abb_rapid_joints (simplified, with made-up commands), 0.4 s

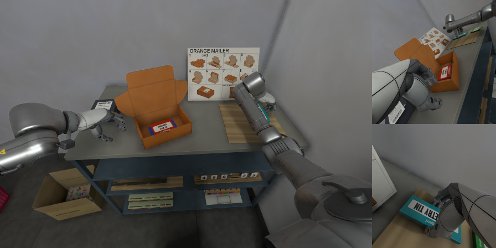R joints 35 36 0 67 -6 -102 99, 649 -641 864, 17 -6 -98, -31 -95 0, 53, tips 13 14 134, 25 84 135, 6 84 135, -11 84 131. L joints 56 63 -61 128 53 -42 31, 591 92 983, 15 -21 -97, -56 79 -26, 40, tips 14 -23 134, 25 -79 135, 6 -79 136, -12 -79 131. Torso joints 706. Base. Head -19 44. Camera 134 -27 1409, 68 -23 -69, -32 -95 0
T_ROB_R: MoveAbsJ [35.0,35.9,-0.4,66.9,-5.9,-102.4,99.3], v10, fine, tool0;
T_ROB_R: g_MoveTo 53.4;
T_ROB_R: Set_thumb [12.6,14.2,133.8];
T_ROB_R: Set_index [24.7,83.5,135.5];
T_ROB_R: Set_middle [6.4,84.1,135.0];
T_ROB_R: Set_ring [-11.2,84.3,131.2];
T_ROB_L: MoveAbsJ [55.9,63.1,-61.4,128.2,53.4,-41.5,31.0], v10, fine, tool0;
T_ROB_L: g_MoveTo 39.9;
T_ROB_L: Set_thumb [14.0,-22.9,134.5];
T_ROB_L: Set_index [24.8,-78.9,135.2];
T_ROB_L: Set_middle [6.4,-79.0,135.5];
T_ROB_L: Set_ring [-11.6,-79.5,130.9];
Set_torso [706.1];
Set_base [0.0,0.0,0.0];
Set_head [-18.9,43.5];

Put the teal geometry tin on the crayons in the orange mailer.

T_ROB_R: MoveAbsJ [36.8,37.1,0.7,70.6,-6.0,-107.2,96.3], v100, fine, tool0;
T_ROB_R: g_MoveTo 38.6;
T_ROB_R: Set_thumb [13.6,32.5,131.9];
T_ROB_R: Set_index [23.9,72.8,134.3];
T_ROB_R: Set_middle [6.5,77.2,134.0];
T_ROB_R: Set_ring [-11.2,82.6,131.0];
T_ROB_L: MoveAbsJ [55.9,63.2,-61.4,128.2,53.4,-41.5,31.0], v10, fine, tool0;
T_ROB_L: g_MoveTo 39.7;
T_ROB_L: Set_thumb [14.0,-23.6,134.5];
T_ROB_L: Set_index [24.8,-78.0,135.7];
T_ROB_L: Set_middle [6.4,-79.5,135.8];
T_ROB_L: Set_ring [-11.6,-78.8,130.8];
Set_head [-18.8,43.5];
